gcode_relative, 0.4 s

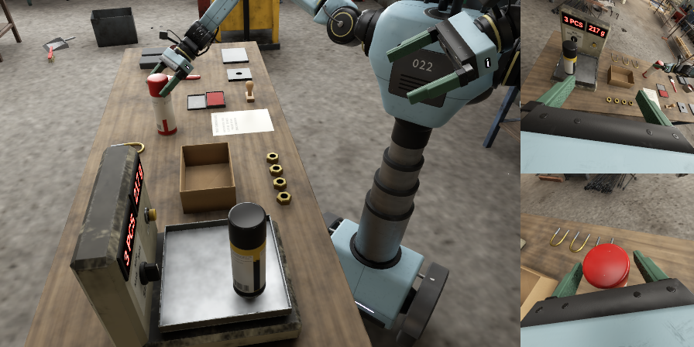R 347 -707 169, 77 -23 -60, -27 -96 1, 90. L 393 36 433, 48 -72 -51, -76 -62 16, 110. Camera 1009 190 705, -62 -46 -64, -60 80 0

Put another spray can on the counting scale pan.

T1 G91 G1 X2.2 Y1.3 Z-25.6 A0.0 B-0.2 C15.4 S90.1
T2 G91 G1 X0.0 Y0.1 Z0.0
